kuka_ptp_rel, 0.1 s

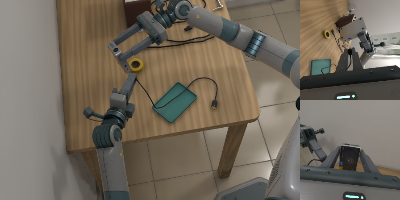R joints 37 36 -14 98 -87 56 -26, 733 -195 269, 53 83 -17, 81 -56 -20, 69. L joints 53 20 -48 98 -95 49 62, 651 -126 239, 17 -94 -28, 4 -28 96, 14. Torso joints 694. Camera 232 482 1419, 25 -41 -88, -91 -41 -6

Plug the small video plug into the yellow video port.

R: GRIP(59.4)
L: PTP_REL {A1 -1.48, A2 -0.78, A3 0.84, A4 -1.27, A5 1.84, A6 -1.25, A7 -1.24}
L: GRIP(0.0)
